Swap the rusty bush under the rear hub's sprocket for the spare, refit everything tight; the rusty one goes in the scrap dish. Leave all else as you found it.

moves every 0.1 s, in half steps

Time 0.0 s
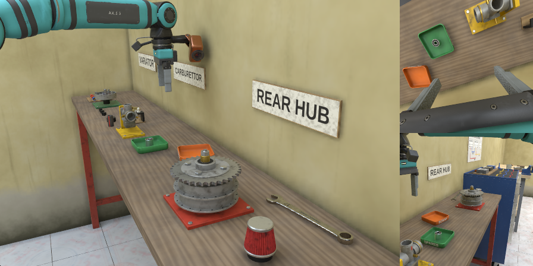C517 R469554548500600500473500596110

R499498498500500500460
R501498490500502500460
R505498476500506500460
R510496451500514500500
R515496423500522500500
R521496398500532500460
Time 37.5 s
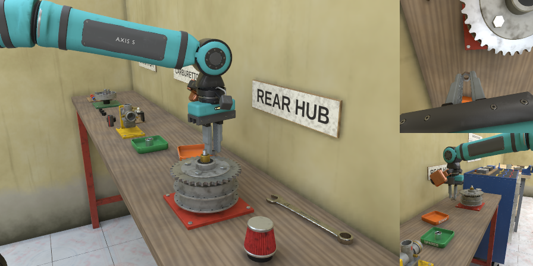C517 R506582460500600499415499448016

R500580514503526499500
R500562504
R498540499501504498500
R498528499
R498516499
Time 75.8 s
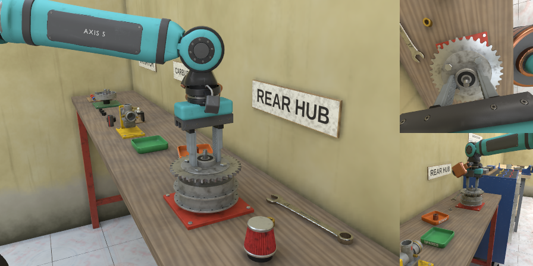C517 R501572423500600500409500459044

R497506501
R498504499
hold
hold
R497492501
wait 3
R497498501500500500512
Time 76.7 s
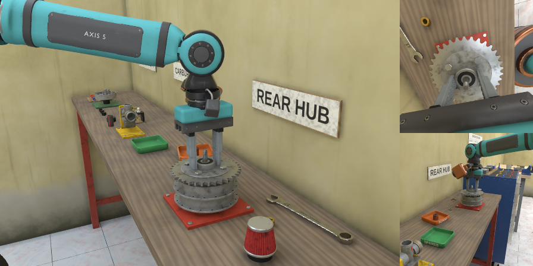C517 R501574423500600500409500459044

hold
hold
hold
R500496500
R498486499
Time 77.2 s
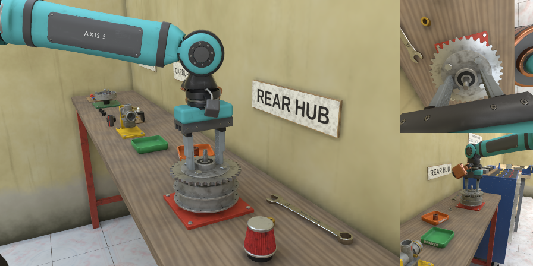C517 R501574424500600500409500459056

R502474496
R510456492
R529452480
R556474459
R577506443
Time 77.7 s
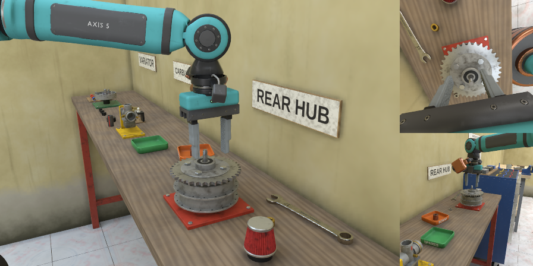C517 R506566420500600500409500459056

R590530431
R593536430500500500476
R589538432
R582544438
R565558452
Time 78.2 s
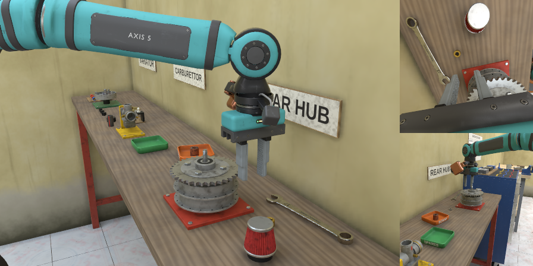C517 R526575406499600500409500459032

R543564466
R520556485
R506540496
R500520500
hold
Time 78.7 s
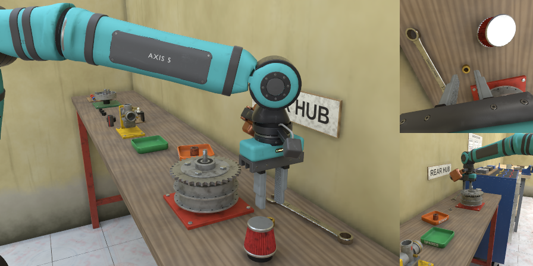C517 R531586401500600500409500459032

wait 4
R497496503
hold
hold
hold
R497508503
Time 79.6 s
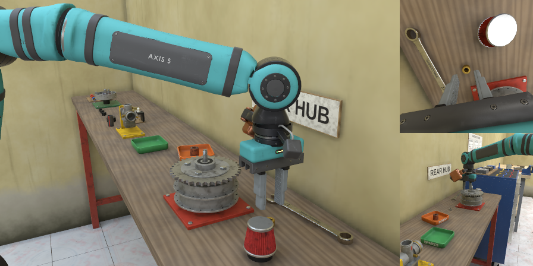C517 R532586401500600500409500459032

R497520503
R497536503
R499542502
R499542502
R497534501
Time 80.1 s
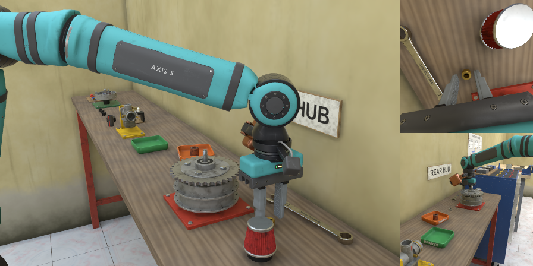C517 R532594402500600500409500459032

R497520501
hold
hold
R497496501501500498468
hold
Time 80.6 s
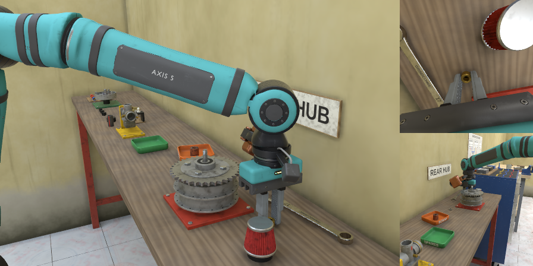C517 R531596401500600500409500459019

hold
hold
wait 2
R499482502
R497464501
R493434506
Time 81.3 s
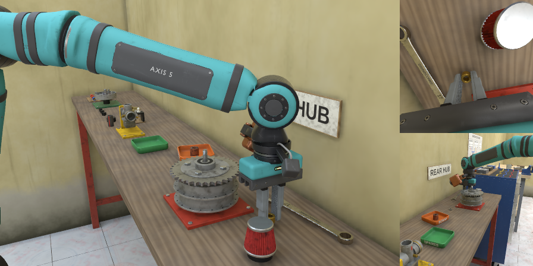C517 R532594402500600500409501459019

R484414511
R468400523
R449398536
R428408553
R415416563
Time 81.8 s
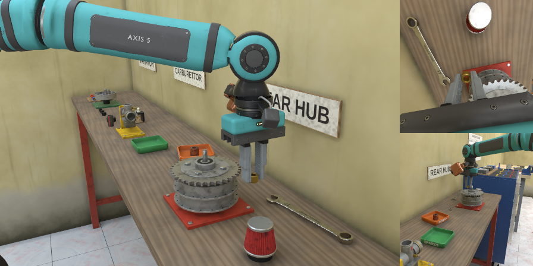C517 R522573408501600500409501459019

R405422569
R404426571
R408436568
R420452560
R444484540
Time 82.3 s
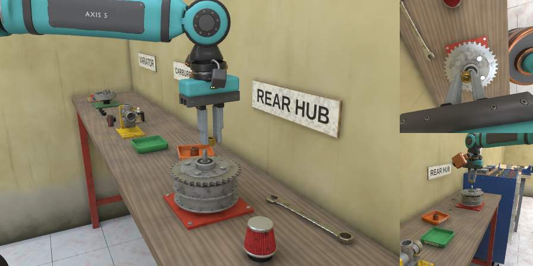C517 R503560423501600500409501459019

R471512520
R491522505
hold
R497500501
hold
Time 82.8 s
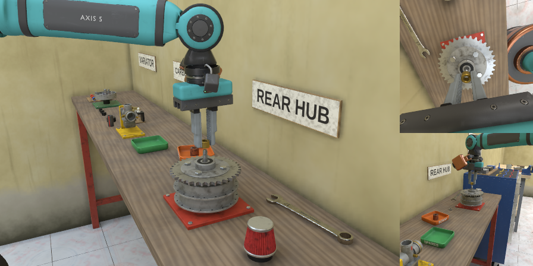C517 R501562424500600500409500459019

hold
hold
R498500499
R498502499
R498506499
R497508501
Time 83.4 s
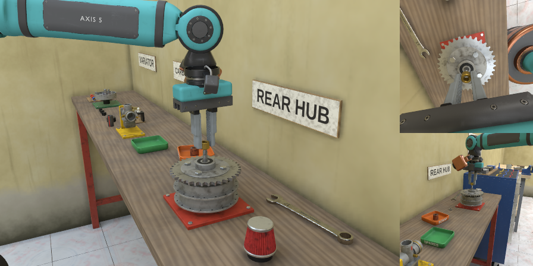C517 R501563424500600500409500459019

R497510501
R497512501
R498512499
R498512499
R497512501
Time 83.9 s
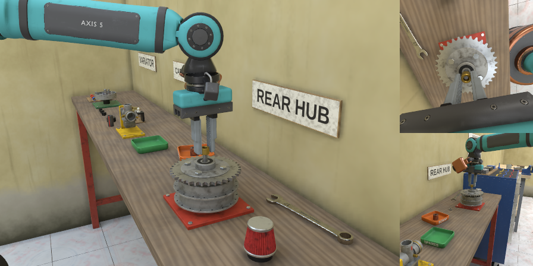C517 R501566424500600500409500459019

R497512501
R497512501
R497512501
R497512501
R497510501
